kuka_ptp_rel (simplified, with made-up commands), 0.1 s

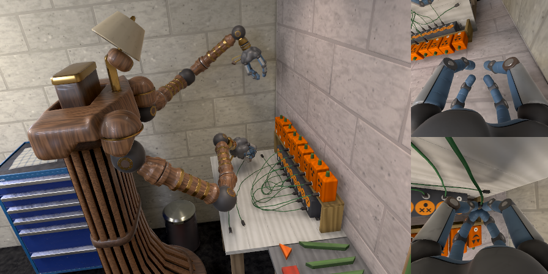R joints 1 50 -80 99 5 -75 15, 662 318 84, 69 40 -60, 2 82 57, 3, tips 0 -16 176, 17 4 176, 2 7 171, -8 -3 171. L joints 63 93 -54 80 85 -100 -43, 772 535 498, 42 -11 -90, -45 84 -31, 34, tips 0 27 179, 27 0 178, 0 -27 179, -27 0 179. Torso joints 309. Base. Camera 364 -1204 986, 2 90 -44, 99 -7 -10

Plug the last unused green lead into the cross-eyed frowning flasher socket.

R: PTP_REL {A1 -1.77, A2 0.12, A3 1.08, A4 -3.45, A5 -1.78, A6 -0.57, A7 2.76}
R: GRIP(0.0)
L: GRIP(34.4)
